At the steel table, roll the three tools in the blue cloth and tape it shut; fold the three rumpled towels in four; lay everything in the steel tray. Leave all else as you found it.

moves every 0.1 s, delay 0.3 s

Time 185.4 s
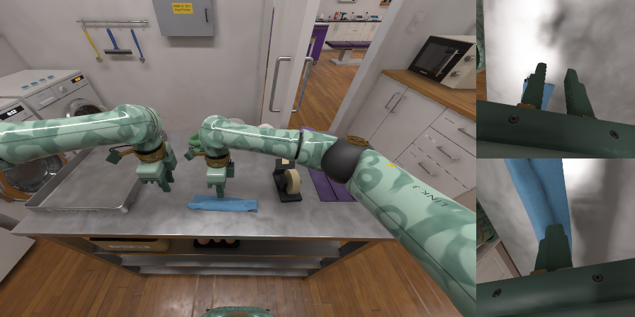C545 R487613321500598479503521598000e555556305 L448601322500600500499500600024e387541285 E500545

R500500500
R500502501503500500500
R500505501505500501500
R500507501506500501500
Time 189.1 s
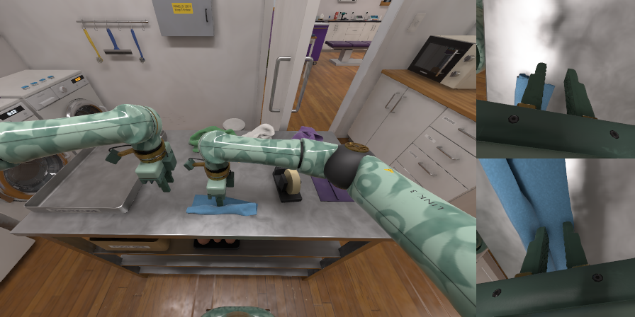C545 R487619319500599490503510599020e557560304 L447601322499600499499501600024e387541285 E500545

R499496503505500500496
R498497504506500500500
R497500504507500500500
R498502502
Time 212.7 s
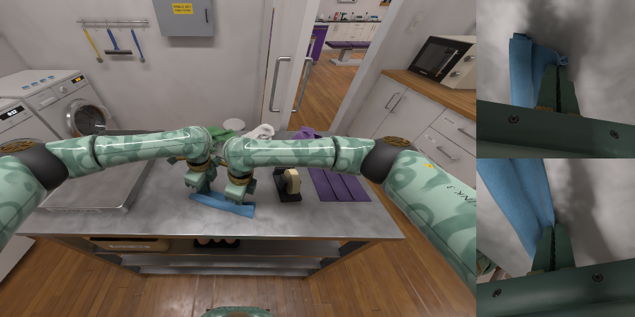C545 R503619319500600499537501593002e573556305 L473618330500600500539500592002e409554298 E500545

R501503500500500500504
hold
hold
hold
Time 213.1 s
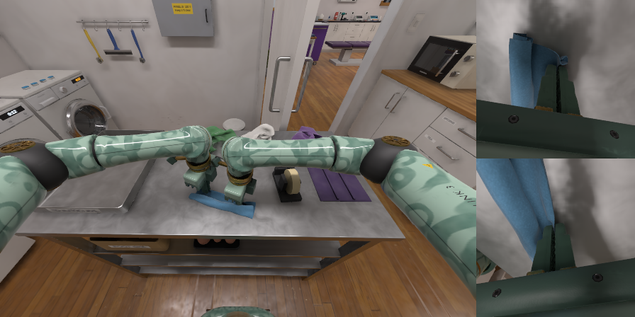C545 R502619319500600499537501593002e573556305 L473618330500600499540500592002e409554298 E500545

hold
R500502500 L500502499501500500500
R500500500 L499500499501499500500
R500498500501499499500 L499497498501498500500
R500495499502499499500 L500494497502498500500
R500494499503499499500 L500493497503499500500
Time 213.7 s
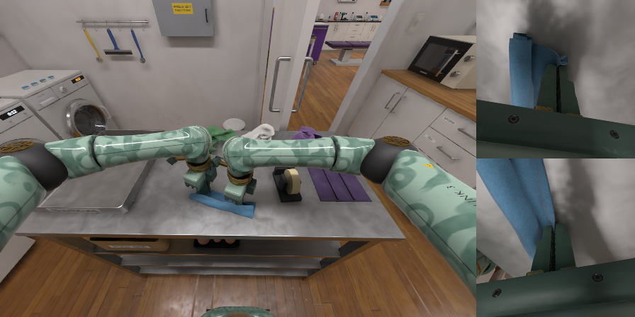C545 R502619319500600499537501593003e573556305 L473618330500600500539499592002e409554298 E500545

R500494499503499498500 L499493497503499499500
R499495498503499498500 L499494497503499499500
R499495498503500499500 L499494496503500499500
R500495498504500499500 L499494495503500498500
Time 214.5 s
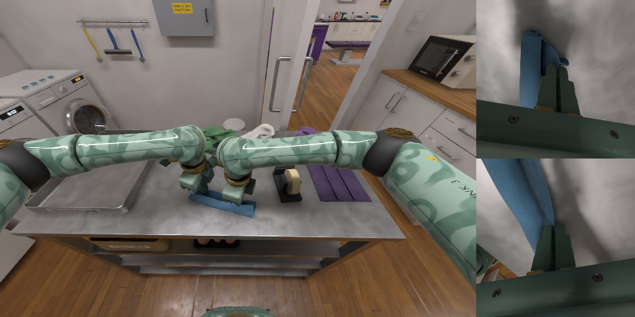C545 R502615318503600508535491593003e572552306 L472613327503600509537491593002e404552296 E500545

R499499495504500498500 L498498494503500498500
R499498495504500498500 L498499493504500498500
R498498495503500498500 L498500493504500499500
R498500495503500499500 L498501494504500499500
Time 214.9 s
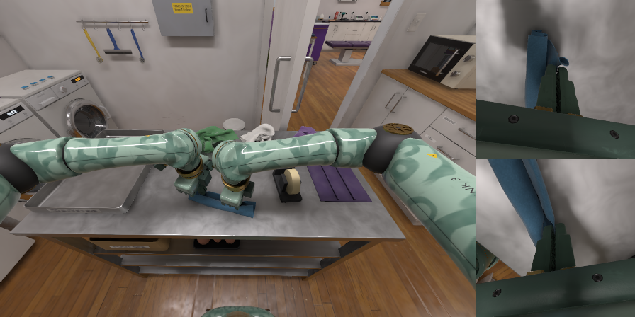C545 R502614317506599514535485593003e571550306 L471612325505599514536485592002e401552294 E500545

R499501494503500499500 L498502494503500499500
R499501494503500499500 L498502494503500499500
R499501495503500499500 L498502494503500499500
R499501496502500499500 L498502495502500499500
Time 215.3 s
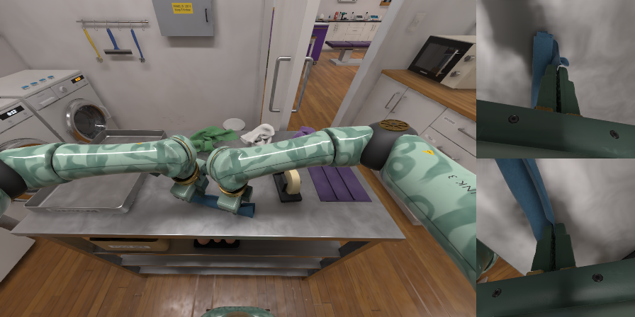C545 R501614315508598519534479592003e568548306 L470612322507598520536478591002e398553292 E500545

R499500496501500499500 L499501496501500499500
hold
L500500499
hold
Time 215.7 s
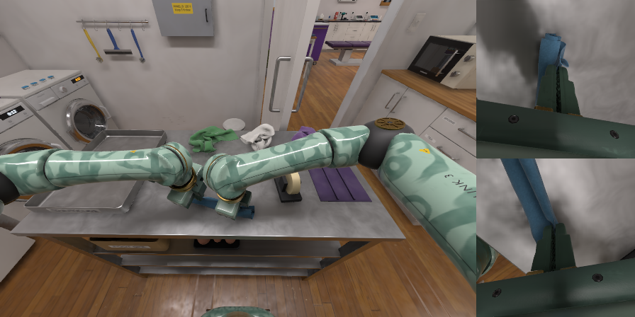C545 R500614313509597523534475591003e567547307 L470613320509597524536475590002e395554290 E500545

hold
R500500500499500500490 L500500500499500501490
R500501500497500501500 L500500500497500502500
R500501500495500502500 L500500500495500502500
R500500499494500503500 L500501500493500503500
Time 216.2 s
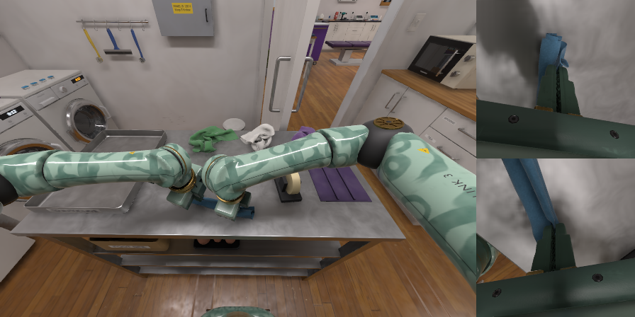C545 R500614312509597523534475591003e566547307 L470613320509597524536474590002e395554290 E500545

R500500499493500503500 L499501500492500503500
R500501500492500503500 L500500500493499503500
R500500500493500503500 L500500500493499503500
R500500499494500503510 L500500499493500503510
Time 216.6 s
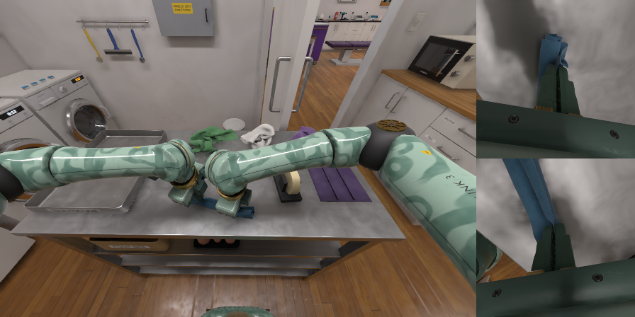C545 R500614313507598517534482592002e568548306 L470614320506598517536482591002e397553292 E500545

R500500499494500503506 L500500499493501503506
R500499499494500503500 L500499499494500502500
R500500499494500502503 L500499499494500502505
R499500499494500502500 L500499499494500503500
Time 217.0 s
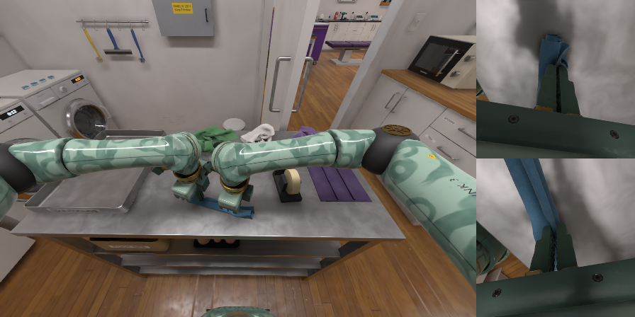C545 R500615312502600505535494594013e571551306 L469614320502600505536494593012e401551294 E500545

R499499497494500502500 L499500497495500503500
R499499496494500502500 L498500495495500502500
R498500494495500502500 L498500494495500502500
R498500494496500502500 L498500494496500502500
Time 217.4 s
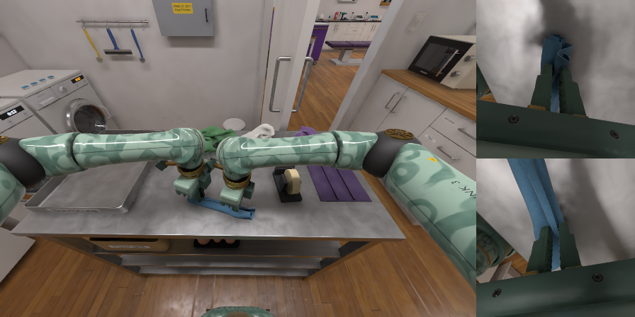C545 R500615312498600496535504594010e573552305 L470614320498600496537505593011e404550297 E500545

R499500494 L498500494
R499500494 L498500495499500500500
R498500495 L499500496
R499500497 L500500497
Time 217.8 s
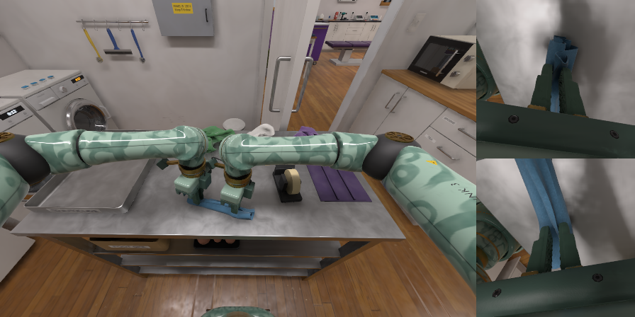C545 R499615310496599488534513593010e573554305 L469614317495599489536513592011e406549297 E500545

L500500498
hold
hold
hold
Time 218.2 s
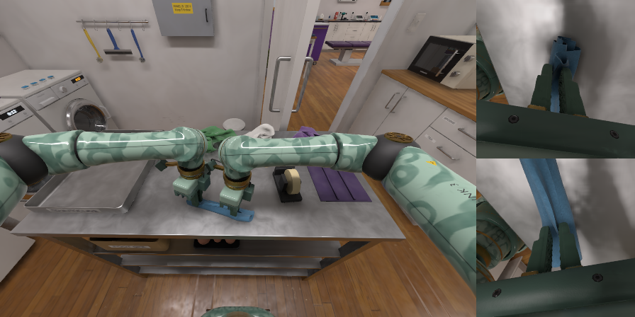C545 R499615308495599488535513593010e573554305 L468614316495599488536513592011e405549297 E500545

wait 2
R500501499 L500500499
L500501499
R499502499 L500502499
R499502499 L500502499
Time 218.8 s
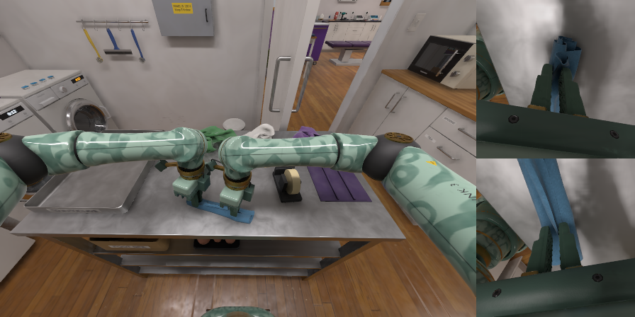C545 R499615308495599488535513593010e573554305 L468614316495599488536513592011e405549297 E500545

R500502499 L500502499
hold
R500501499 L500501500
R500502499 L499502500
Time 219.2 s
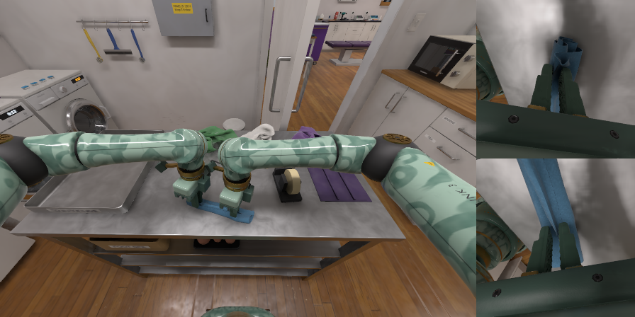C545 R499616308495599488535513593010e573555305 L468615316495599487536514592011e405550297 E500545

L499502499
L500502499
L500502499
L500502499
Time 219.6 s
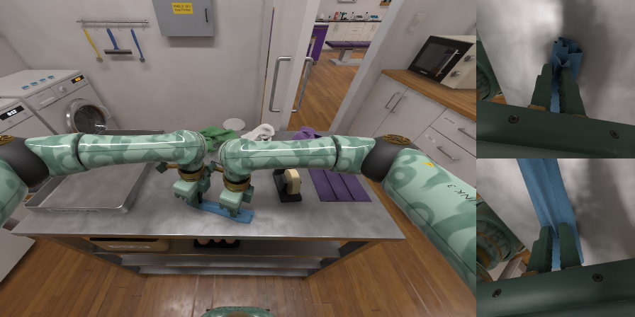C545 R499617308495599488535513593010e573555305 L468616316495599488536513592011e405550297 E500545

hold
L500501500
L500501500
L500501499
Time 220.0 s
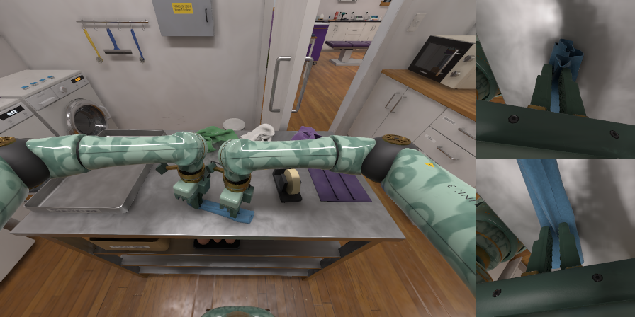C545 R499617308495599488535513593010e573555305 L468617315495599488536513592011e405551297 E500545

L500501499
hold
hold
hold
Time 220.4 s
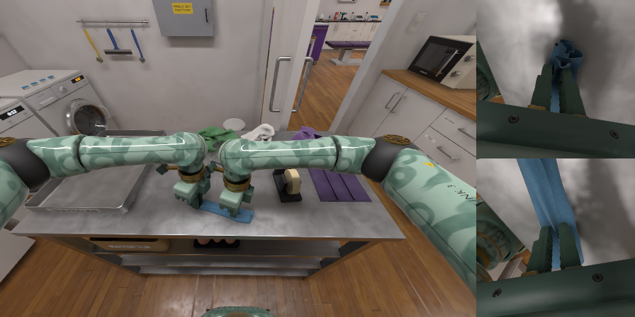C545 R499617308495599488535513593010e573555305 L468617315495599488536513592011e405551297 E500545

hold
R500499500
R500497500
R500495500
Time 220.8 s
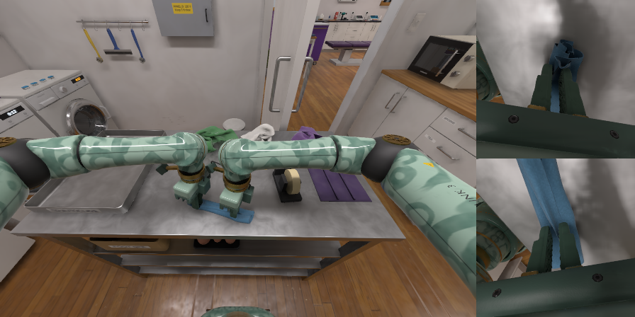C545 R499617308495599488535513593010e573555305 L468617315495599488536513592011e405551297 E500545

R501492500
R502490500
R503489501501499501500
R505489502502499502504
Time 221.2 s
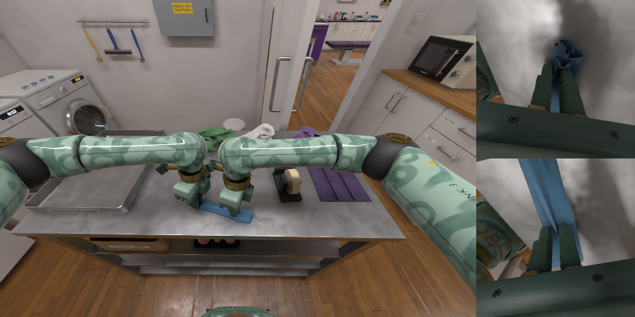C545 R499615308495599488534513593010e573554305 L468617315495599488536513592011e405551297 E500545

R509487504503498503500
R512486505504497504503
R512485505505497505500
R512485506505497505500
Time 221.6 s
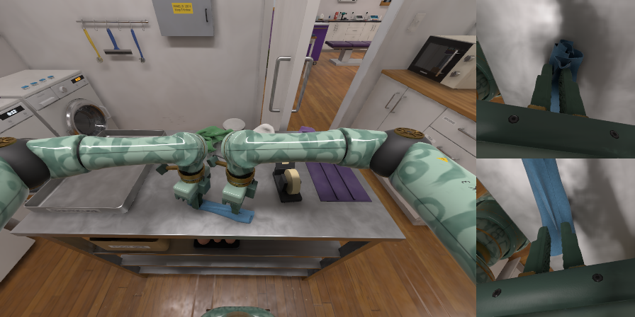C545 R501610309493599490533512594014e575551305 L468617315495599488536513592011e405551297 E500545

R512487505504497504500
R510489504503497504500
R506492503503498503500
R504495502502499501503
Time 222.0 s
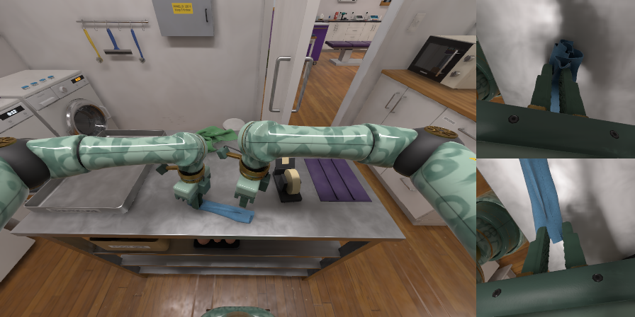C545 R506604312486599497528507596018e584549303 L468617315495599488536513592011e405551297 E500545

R502497501
hold
hold
hold
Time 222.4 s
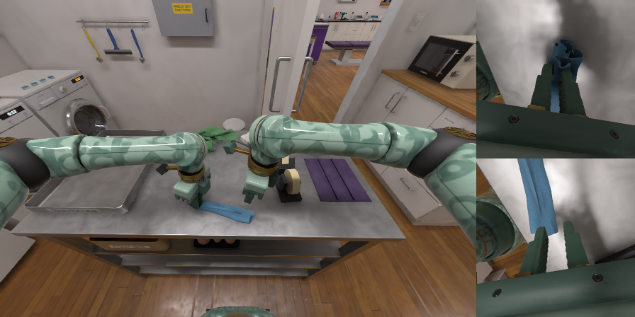C545 R509601313483599500525504597021e590549302 L468617315495599488536513592011e405551297 E500545

hold
R502497501500499501500
R504493504499498501503
R507487508498496501500
R510481512497495501500
R512477515497494501500
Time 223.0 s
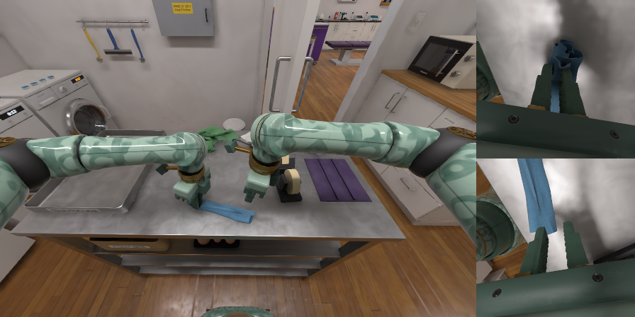C545 R510600314482598499524505597021e590548301 L468617315495599488536513592011e405551297 E500545

R514475516497493502505
R515473517496493502500
R516475518496493502500
R517480520497494503500
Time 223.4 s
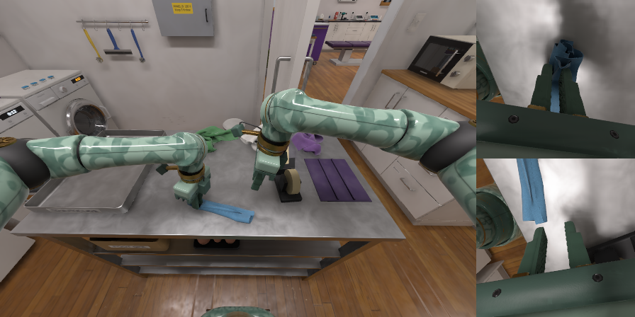C545 R514591319481598493516510598029e593544301 L468617315495599488536513592011e405551297 E500545

R518486521497495504500
R519493524496497505500
R520499526496498506500
R521502526496499506500
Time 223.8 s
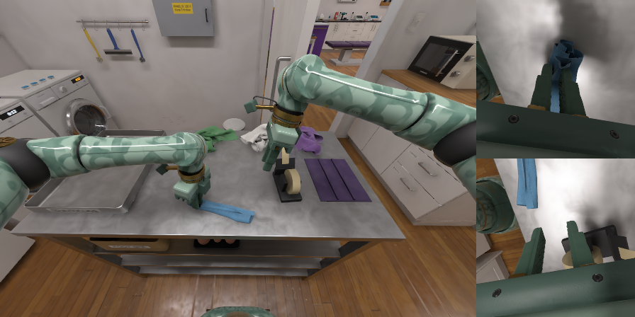C545 R522581328478596486505516599029e596540300 L468617315495599488536513592011e405551297 E500545

R521503526497499507500
R521504526497499507500
R521504526497499507500
R521503527497499507500
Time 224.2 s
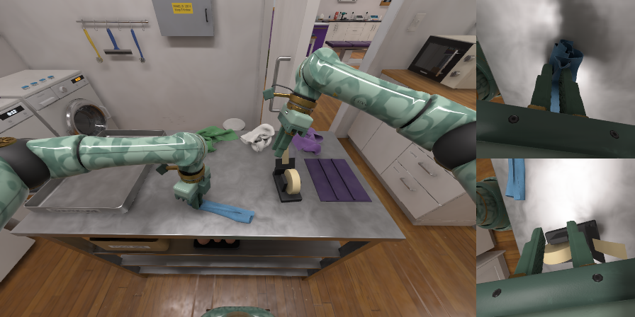C545 R531581339469593478500523597029e597542299 L468617315495599488536513592011e405551297 E500545

R521503527496500506500
R519502524497500505500
R516502521498499505500
R511501515499499503500
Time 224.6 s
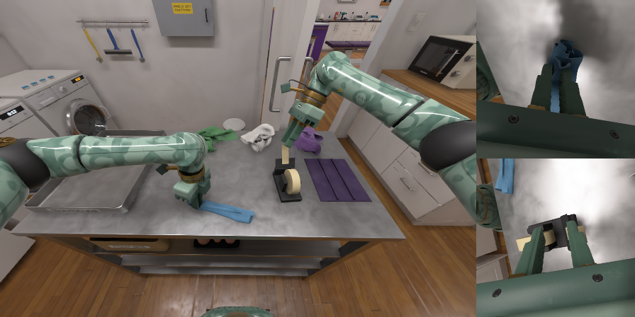C545 R541583351459587472495528596029e594544300 L468617315495599488536513592011e405551297 E500545

R506500509499500501500
R503500503
hold
R500500500
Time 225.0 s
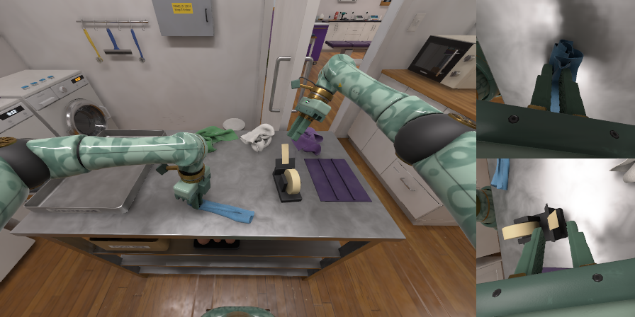C545 R547584358454583468492532594029e584543304 L468617315495599488536513592011e405551297 E500545

hold
hold
R499500499
R498502498
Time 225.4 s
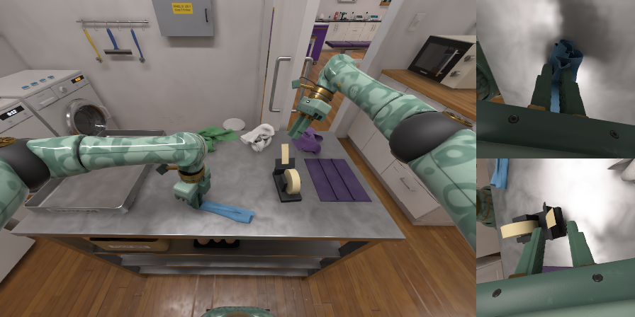C545 R547584359454583468492532594029e582543305 L468617315495599488536513592011e405551297 E500545

R497504496
R496505495
R495506495
R494508494
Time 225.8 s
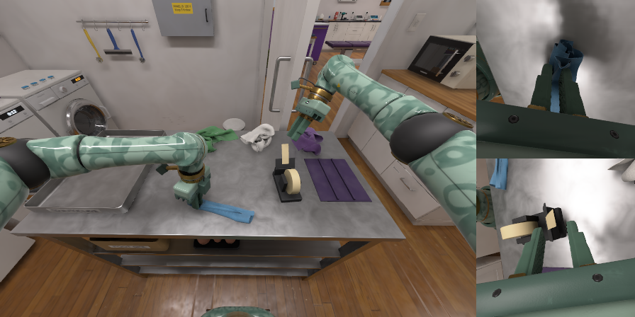C545 R547585358454583468493532594029e582543304 L468617315495599488536513592011e405551297 E500545

R494508494
R495508495500500501497
R495508495
R495507496
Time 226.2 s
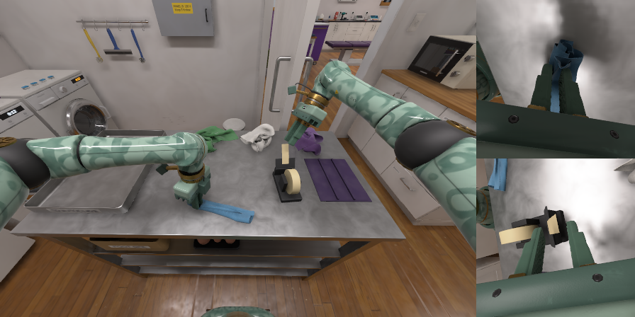C545 R544588356454583468493532594029e586546303 L468617315495599488536513592011e405551297 E500545

R497504497
R499503498
hold
hold
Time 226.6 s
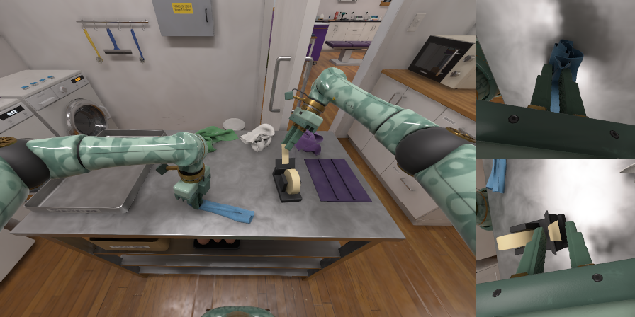C545 R542591355453583468492532594026e588549302 L468617315495599488536513592011e405551297 E500545

hold
R499499499500500500494
hold
R500499500500500500494
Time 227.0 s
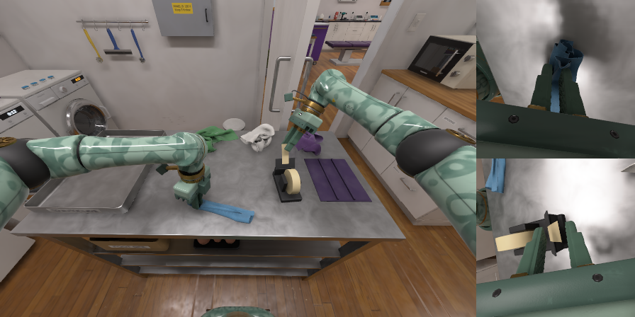C545 R542592354453583468492532594026e588549302 L468617315495599488536513592011e405551297 E500545

hold
R500500499500500500496
R500500499
R500499500500500500497
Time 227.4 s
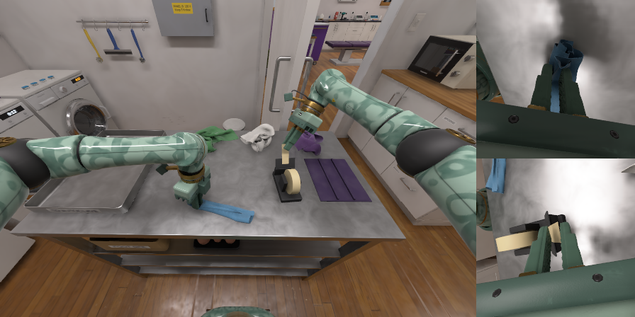C545 R542592354453583468492532594013e588549302 L468617315495599488536513592011e405551297 E500545

R500499500
R500500499500500500497
hold
hold
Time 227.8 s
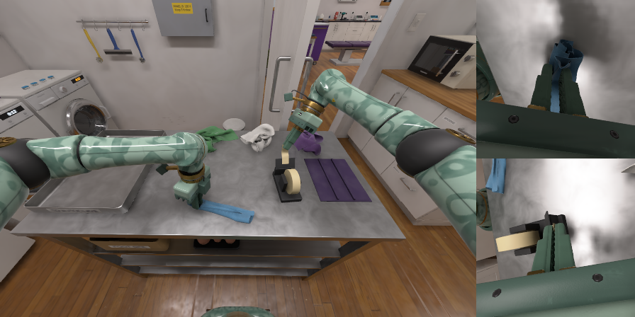C545 R542592354453583468492532594002e588549302 L468617315495599488536513592011e405551297 E500545

R500499500500500500504
hold
hold
hold
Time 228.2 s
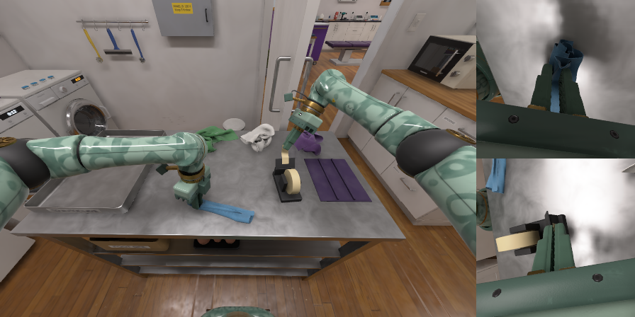C545 R542592354453582468492532594002e588549302 L468617315495599488536513592011e405551297 E500545

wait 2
R500499499501500500500
R500499498
R500499497502500500500e506505497
R500498496503500500500
R500497495503500500500
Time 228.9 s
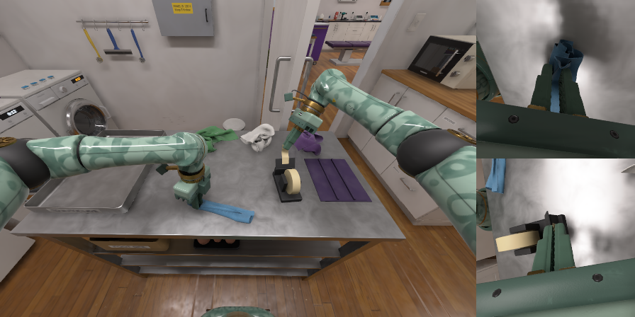C545 R542592354453583469492531595002e589549302 L468617315495599488536513592011e405551297 E500545

R500497494503500500500
R500497495503500500500
R500497495503500500500
R500497495503500500500
